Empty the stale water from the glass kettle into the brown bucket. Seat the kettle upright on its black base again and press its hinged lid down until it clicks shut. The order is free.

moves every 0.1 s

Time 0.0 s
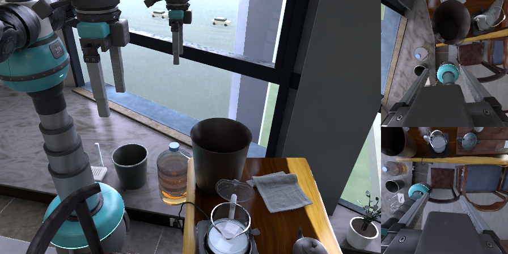C534 R468563363501600500490500400080e401511368 L493579463500600500490500400080e456529519

hold
R500502500 L500502500
R500507500e500507500 L500507500e500507500
R500514500e500514500 L500514500e500514500
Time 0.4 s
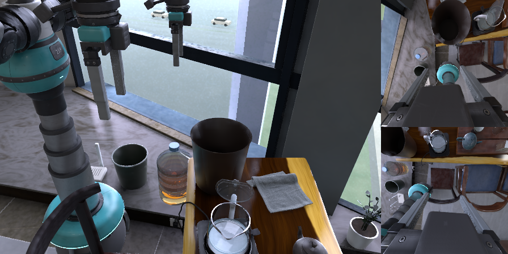C534 R468565363501600500490500400080e401512368 L493581463500600500490500400080e456530519

R500520500e500519500 L500520500e500519500
R500524500e500521499 L500524500e501522501
R500524500e500521499 L500524500e501522501
R500521500e500520499 L500521500e500520500
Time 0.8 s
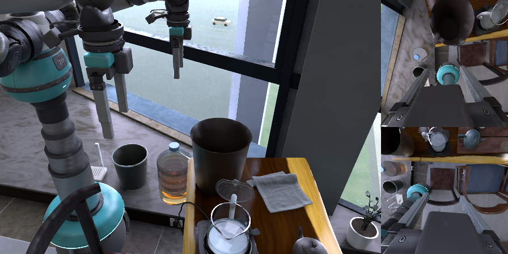C534 R468576363500600500490500400080e401521367 L493592463499600500490500400080e457539519

R500519500e500520500 L500519500e500519500
R500519500e500520500 L500519500e500520500
R500519500e500520500 L500519500e500520500
R500520500e500520500 L500520500e500520500
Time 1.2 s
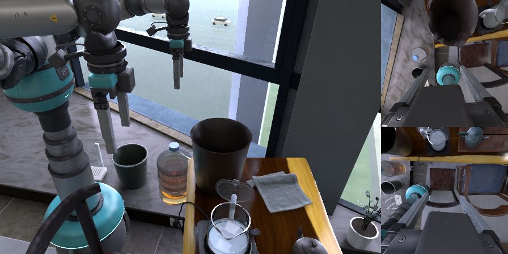C534 R468584363501600500490500400080e401530367 L493600463500600500490500400080e457548519

R500519500e500519500 L500519500e500519500
R500518500e500518501 L500518500e500518500
R500519500e500519500 L500519500e500519500
R500519500e500520500 L500519500e500519500
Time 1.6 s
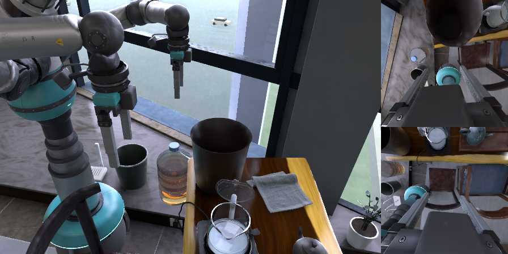C534 R468593363501600500490500400080e401539367 L493609463500600500490500400080e457556519

R500518500e500519500 L500518500e500519500
R500514500e500517501 L500514500e499517499
R500508500e501513502 L500509500e499512499
hold
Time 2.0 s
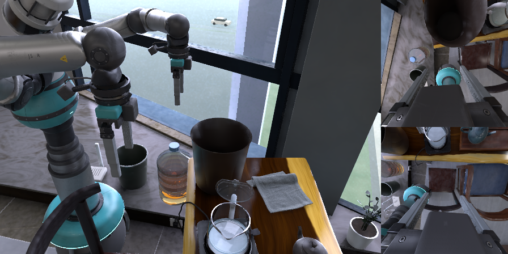C534 R468598363500600500490500400080e401546368 L493614463499600500490500400080e456564519

L500500500
hold
hold
hold
R499504501500500498500 L499500505
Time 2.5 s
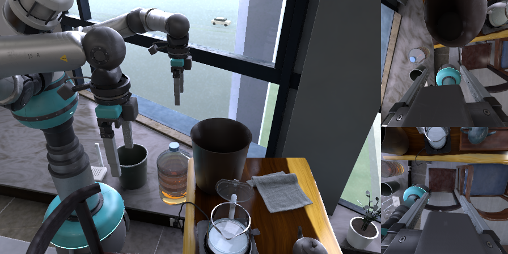C534 R468598363501600500490500400080e401546368 L493614463500600500490500400080e456564519

R498508503500500496500 L497500511
R497513505500501493500 L496499520
R496518507501502490500 L495499528
R494524508500502486500 L494498534
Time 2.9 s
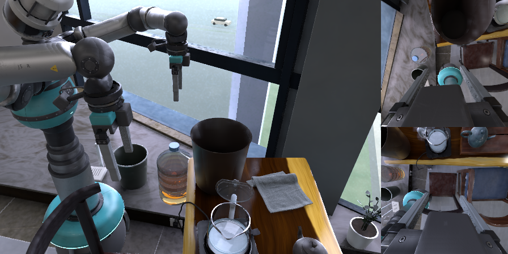C534 R467603365511599501489502401080e393550363 L491614471500600500490500400080e455564528

R494529509499503484495 L493498536
R496531508499504483500 L492498536
R498531507498504483491 L493498536e488499531
R503531509496504483500 L493498536
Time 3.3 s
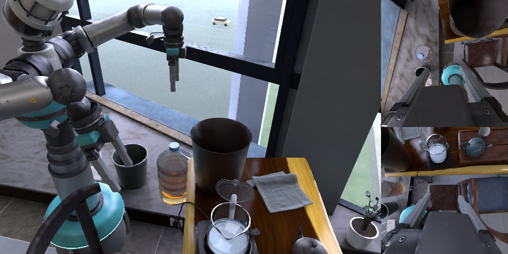C534 R465617369536593498485503401067e379572353 L488613487500600500490500400080e450564542

R508530511495504483492e498585495 L493499535e494501516
R514530514494505484500e501565502 L494499536e486503527
R516532515493506484493e500537505 L493498536
R519528519493505485500e506529506 L493498534
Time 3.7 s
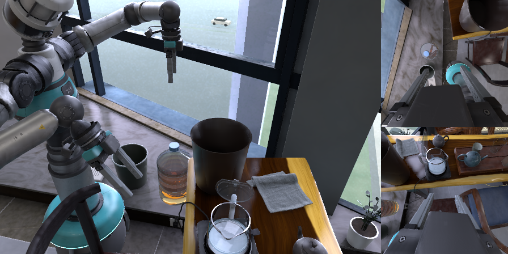C534 R470630376558581487478500403052e379599352 L485612503500600500490500400080e444566555

R521527520494504487500e515539510 L494500531
R526524522494504486494 L494499530
R529526525493503486500 L493498533
R532527526493502485495 L493498536
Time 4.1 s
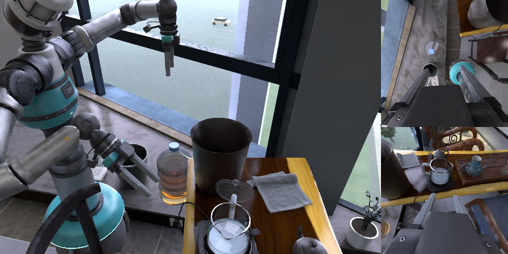C534 R481641386572566477472497404046e387619360 L481611517500600500490500400080e436568564

R534527526494502485500 L493498537
R536526524495500485497 L493498536
R539526521495498485500 L494498533
R541526516496497485500 L495499527
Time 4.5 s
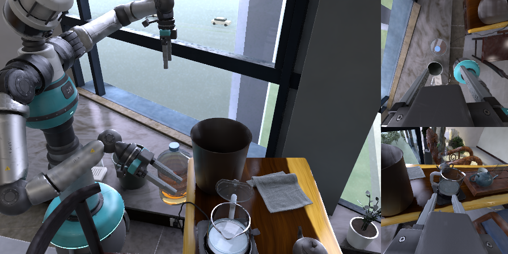C534 R497653398585546473471496404038e393638374 L478610532500600500490500401080e428571572

R543524511497495484500e509519525 L496500519
R541522506498493485500e509512519 L498500511
R534519500499493488500
R525513495500494492500 L500500501
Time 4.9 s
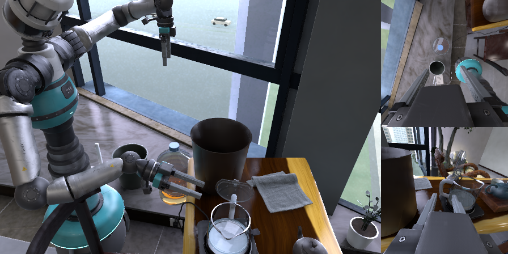C534 R514662403595526480479499402038e397645384 L477610538500600500490500401080e425572575

R516508494500496495500
R508505495500497497500
R503503497
hold
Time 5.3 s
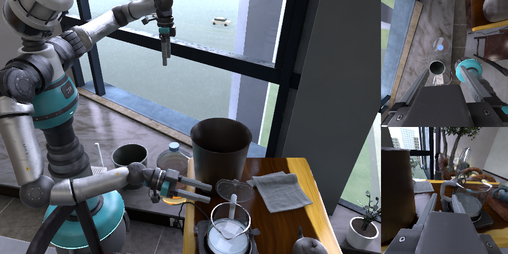C534 R519664402597521485484500401038e398645386 L477610538500600500490500400080e425572575

R500500498
hold
hold
R503502500500500500496
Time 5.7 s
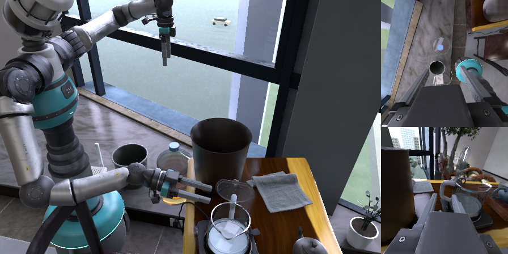C534 R519664402597521485484500401038e398645386 L477610538500600500490500400080e425572575

R508503500
R515505500
R521508500500501500500
R524509499
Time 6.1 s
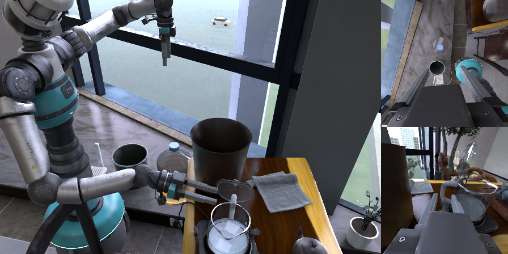C534 R525666402597521484484500401034e403646390 L477610538500600500490500400080e425572575

R524507498
R521506497
R518505497
R516504497
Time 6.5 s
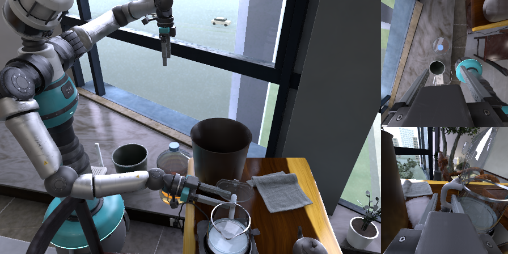C534 R535669401597521484484500401034e412645396 L477610538500600500490500400080e425572575

R516504497
R515504497e516494507
R514503497
R512502497
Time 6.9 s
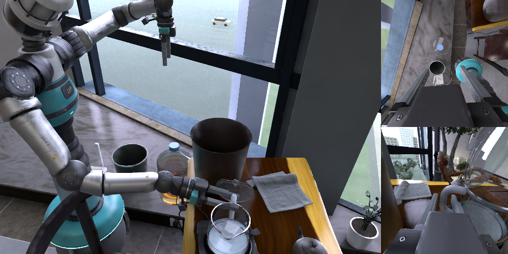C534 R542671400597521484484500401034e418643400 L477610538500600500490500400080e425573575

R509502498
hold
hold
hold
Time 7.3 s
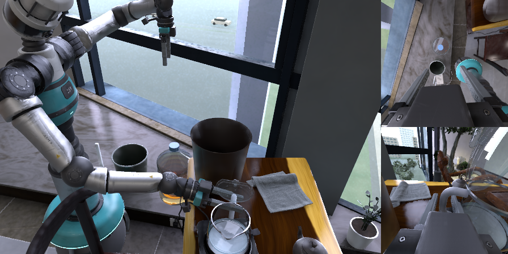C534 R544671399597521484484500401034e421642402 L477610538500600500490500400080e425572575

R500500500500500500466
hold
hold
hold
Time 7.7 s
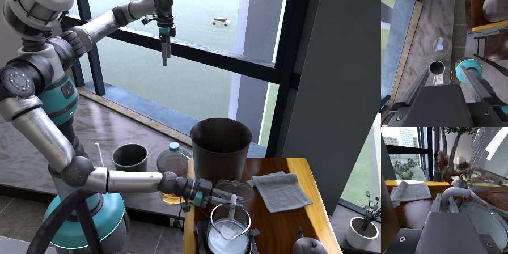C534 R544671400597521484484500401016e421642402 L477610538500600500490500400080e425572575

hold
hold
hold
hold
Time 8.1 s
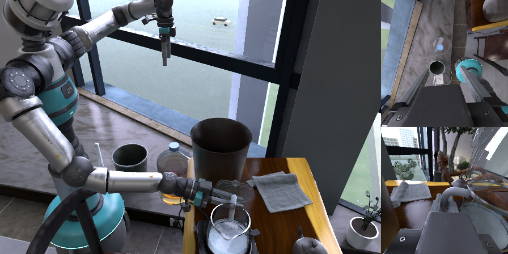C534 R544671400597521484484501401016e421642402 L477610538500600500490500400080e425572575

R500495499
R500489499
R501480500
R501472501
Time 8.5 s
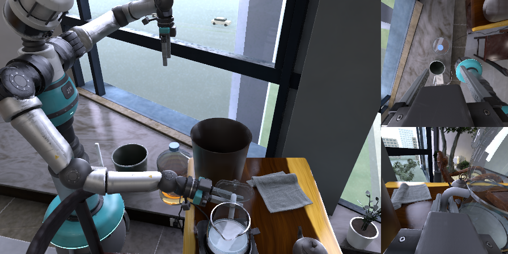C534 R544668399596521484483503401017e420641399 L477610538500600500490500400080e425573575

R500465501496500500500
R499461500
R499454499496499500500
R499448498497498501500e503477473
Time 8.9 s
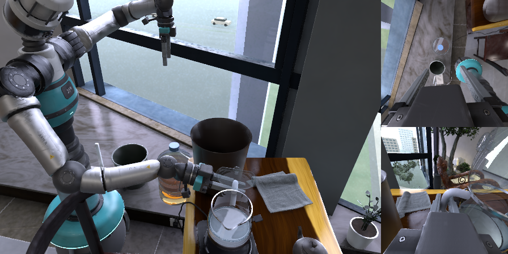C534 R544652399597521484483502401018e420636391 L477610538500600500490500400080e425572575

R497445497497498501500e504474473
R496445497497498500500e503474476
R496445502497497500500e504475480
R495444509497496500500e506475484
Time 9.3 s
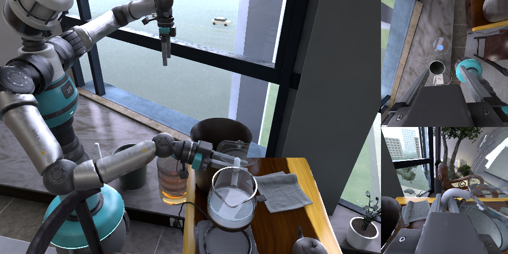C534 R542629398597521487486502401018e422625380 L477610538500600500490500400080e425572575

R494448521498495500500e508479491
R495452529498495500500e511481497
R495458537498494500500e514485503
R494463543499493499500e515488507
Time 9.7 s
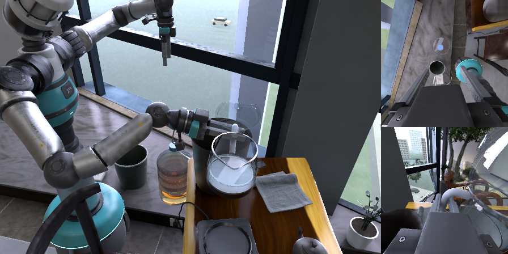C534 R540609409598522495494502400018e426618379 L477610538500600500490500400080e425572575

R492471548501492499500e514493511
R491477552502492499500e514496514
R490482553503492500500e514498516
R489485554504492500500e514500518
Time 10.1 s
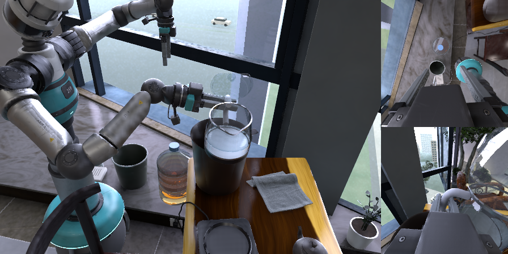C534 R536599432598521507506509401018e432616385 L477610538500600500490500400080e425572575

R489488554505492500500e513502520
R489490554505492500500e513502522
R488491555505492500500e512502523
R487492555506492500500e511503524
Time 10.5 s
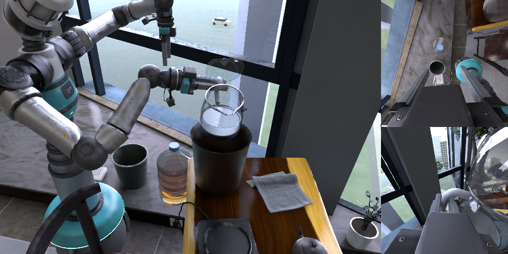C534 R530595455596520521517521404018e438617395 L477610538500600500490500400080e425572575

R487493555506491500500e510503526
R487494554506492501500e509503527
R487495554506492501500e508502529
R487496553506492502500e507502529
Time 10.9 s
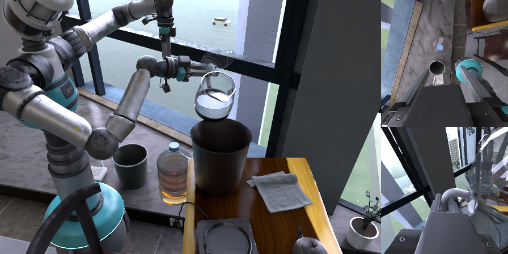C534 R524593480592518536529533410018e442619408 L477610538500600500490500400080e425572575

R488497546505493501500e505501525
R490497537504494501500e504500520
R493497525502496501500e503499514
R495497516500498500500e502499508
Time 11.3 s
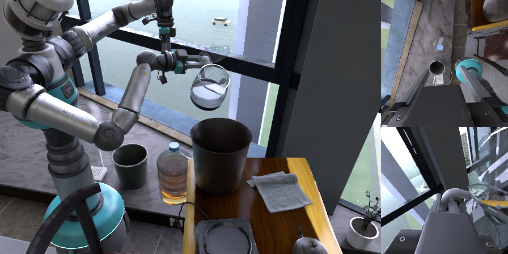C534 R520593496587517546535543417018e443620418 L477610538500600500490500400080e425573575

R497497507499499499500e501498503
Re500499499
hold
R499499500497500499500
